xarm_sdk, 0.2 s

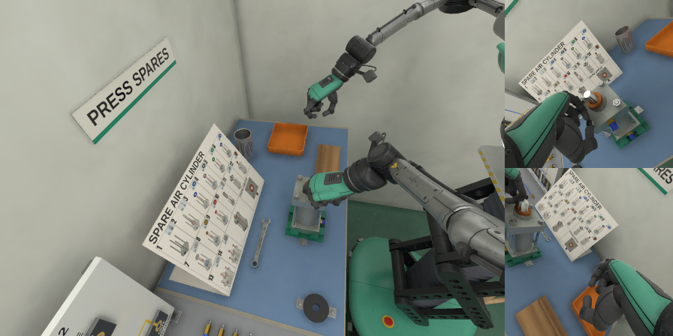R 481 -226 230, -1 1 -100, 90 43 0, 8, tips 17 30 106, 18 64 108, 6 44 74, -10 40 66, -21 39 60. L 445 77 186, 1 0 -100, -100 8 -1, 5, tips 17 -33 106, 18 -60 107, 7 -45 63, -10 -42 56, -22 -42 51. Base. Camera 475 453 729, 25 -63 -74, -96 -26 -10
right.set_servo_cartesian([480.5, -226.4, 229.8, -179.9, -0.6, 115.3])
right.set_gripper_position(74)
right.move_thumb(17.1, 30.4, 106.3)
right.move_index(17.6, 63.6, 107.7)
right.move_middle(6.5, 43.8, 73.9)
right.move_ring(-9.7, 40.5, 66.2)
right.move_little(-21.5, 39.1, 59.5)
left.set_servo_cartesian([444.8, 76.9, 186.0, -179.5, 0.0, -94.6])
left.set_gripper_position(40)
left.move_thumb(16.5, -32.9, 105.7)
left.move_index(18.4, -60.0, 107.4)
left.move_middle(6.7, -44.9, 63.1)
left.move_ring(-9.8, -41.9, 56.0)
left.move_little(-22.0, -41.6, 50.9)
base.move(0.0, 0.0, 0.0)

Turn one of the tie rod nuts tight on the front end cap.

right.set_servo_cartesian([480.7, -226.6, 229.5, -179.9, -0.6, 115.3])
right.set_gripper_position(71)
right.move_thumb(17.3, 30.5, 106.3)
right.move_index(17.5, 63.5, 107.5)
right.move_middle(6.4, 43.1, 73.4)
right.move_ring(-9.7, 40.4, 65.9)
right.move_little(-21.1, 39.2, 59.0)
left.set_servo_cartesian([444.1, 76.9, 185.6, -179.5, 0.0, -76.4])
left.set_gripper_position(68)
left.move_thumb(16.6, -30.7, 106.2)
left.move_index(17.5, -61.3, 106.9)
left.move_middle(6.8, -44.5, 63.4)
left.move_ring(-10.7, -42.5, 56.0)
left.move_little(-21.5, -41.4, 51.0)
base.move(0.0, -0.1, 0.0)
